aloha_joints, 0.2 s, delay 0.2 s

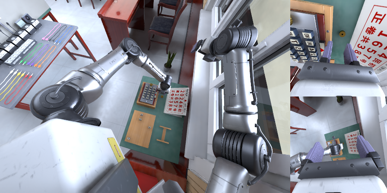R joints 79 -12 -59 57 56 -77 28, 633 205 517, 35 45 -82, 57 -80 -19, 94. L joints 71 37 -117 82 77 -50 -89, 507 262 107, 0 0 -100, 63 -78 0, 35. Torso joints 511. Base. Head 57 68. Camera 191 48 875, 20 31 -93, 84 -54 0
[1.240, 0.652, -2.044, 1.426, 1.351, -0.880, -1.546, 0.37, 1.383, -0.214, -1.022, 0.991, 0.983, -1.337, 0.485, 1.00, 0.511, 0.000, 0.000, 0.000, 0.998, 1.188]

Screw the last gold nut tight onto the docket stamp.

[1.131, 0.554, -2.019, 1.254, 1.354, -0.825, -1.540, 0.37, 1.383, -0.214, -1.022, 0.991, 0.983, -1.336, 0.485, 1.00, 0.511, 0.000, 0.000, 0.000, 0.998, 1.188]
